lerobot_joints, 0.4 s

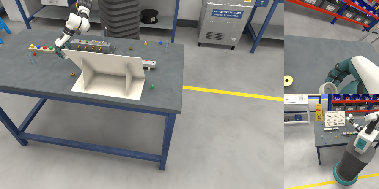R joints 33 32 58 -9 -81 71, 485 -615 959, 1 -2 -100, 7 -100 2, 27, tips 15 24 124, 24 67 125, 6 66 125, -10 43 56, -22 42 51. Torso joints 446. Base. Camera 1625 -722 1663, -60 36 -71, 50 87 1
{"j1.pos": 32.8, "j2.pos": 32.3, "j3.pos": 58.2, "j4.pos": -8.9, "j5.pos": -80.8, "j6.pos": 70.9, "grip.pos": 28, "thumb_x.pos": 14.8, "thumb_y.pos": 24.2, "thumb_z.pos": 124.1, "index_x.pos": 24.0, "index_y.pos": 66.8, "index_z.pos": 125.5, "middle_x.pos": 6.1, "middle_y.pos": 66.2, "middle_z.pos": 124.8, "ring_x.pos": -9.7, "ring_y.pos": 42.6, "ring_z.pos": 56.1, "little_x.pos": -22.0, "little_y.pos": 42.0, "little_z.pos": 50.8, "t1.pos": 446.5, "forward.pos": 0.0, "left.pos": 0.0, "turn_left.pos": 0.0}

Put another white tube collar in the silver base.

{"j1.pos": 11.4, "j2.pos": 37.1, "j3.pos": 91.2, "j4.pos": 0.2, "j5.pos": -91.9, "j6.pos": 73.4, "grip.pos": 13, "thumb_x.pos": 16.9, "thumb_y.pos": 41.4, "thumb_z.pos": 119.8, "index_x.pos": 22.7, "index_y.pos": 57.0, "index_z.pos": 123.0, "middle_x.pos": 6.0, "middle_y.pos": 60.1, "middle_z.pos": 122.2, "ring_x.pos": -9.8, "ring_y.pos": 42.4, "ring_z.pos": 56.2, "little_x.pos": -21.7, "little_y.pos": 42.0, "little_z.pos": 50.7, "t1.pos": 446.5, "forward.pos": 0.0, "left.pos": 0.1, "turn_left.pos": 0.0}
